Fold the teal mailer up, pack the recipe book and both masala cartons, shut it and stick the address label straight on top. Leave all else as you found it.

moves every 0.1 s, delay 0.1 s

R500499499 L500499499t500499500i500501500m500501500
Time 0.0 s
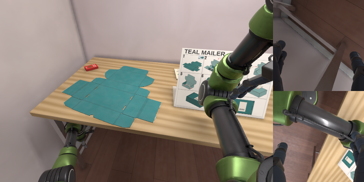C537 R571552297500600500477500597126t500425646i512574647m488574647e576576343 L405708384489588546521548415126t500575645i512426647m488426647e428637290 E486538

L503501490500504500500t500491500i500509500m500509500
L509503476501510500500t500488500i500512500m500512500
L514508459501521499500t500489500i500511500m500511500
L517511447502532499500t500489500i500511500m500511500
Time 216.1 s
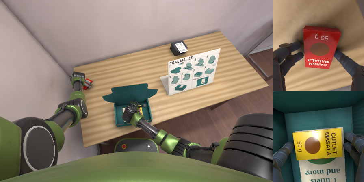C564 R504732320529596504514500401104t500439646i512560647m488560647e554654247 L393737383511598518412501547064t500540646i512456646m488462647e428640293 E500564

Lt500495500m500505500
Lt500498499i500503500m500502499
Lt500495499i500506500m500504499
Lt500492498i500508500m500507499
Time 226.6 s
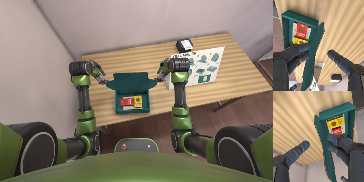C564 R535674362467594505479498402035t500473645i512526647m488526647e554653262 L449673358533594507472502596036t500527645i512474646m488474646e443654258 E500564

hold
hold
hold
hold
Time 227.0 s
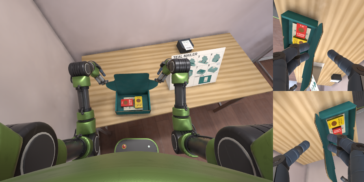C564 R536673361467594505479498402035t500473645i512526647m488526647e554653261 L449673358533594508472502596036t500527645i512474646m488474646e444654258 E500564

hold
hold
hold
hold
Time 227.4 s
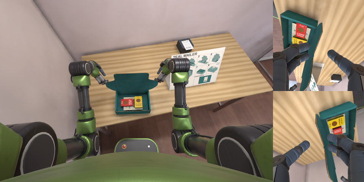C564 R536674361467594505479498402035t500473645i512526647m488526647e555653261 L449673358533594507472502596036t500527645i512474646m488474646e444654257 E500564

hold
R494518496 L508519498
R488537496501500500500 L514538499501500501500
R486544497 L516545499
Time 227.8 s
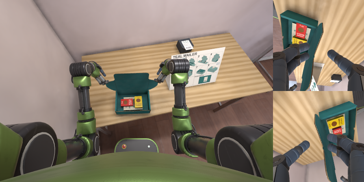C564 R535676361467594505479498402035t500473645i512526647m488526647e554653261 L450676358533594508472502596036t500527645i512474646m488474646e444654257 E500564

R488536499 L513537500
R492524499 L509524500
R494514499t500504500i500495500m500496500 L506515500t500496500i500504500m500504500
R497507499t500505500m500495500 L503507499m500505500
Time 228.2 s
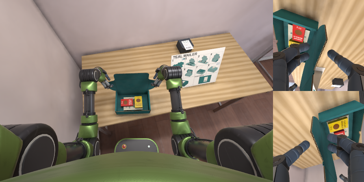C564 R531688361467594506479498402035t500473645i512526647m488526647e554654256 L454688358533594508472502596036t500527645i512474646m488474646e445654252 E500564

Ri500495500m500495500 Lt500495500i500505500
Rt500505500i500495500m500495500 Lt500495500i500505500m500505500
Rt500505500i500495500m500495500 Lt500496500i500504500m500505500
Rt500505500i500495500m500495500 Lt500496500i500504500
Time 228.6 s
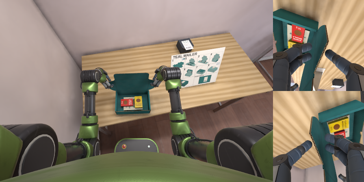C564 R530689361467594506479498402024t500479645i512520647m488520647e554654256 L455689358533594508472501596025t500521645i512479646m488480646e445654252 E500564

Rt500505500i500495500m500495500 Lt500495500i500504500m500505500
Rt500505500i500495500m500495500 Li500504500m500505500
Rt500505500i500495500m500495500 Lt500496500i500504500
Rt500505500i500495500m500495500 Lt500495500i500504500m500505500
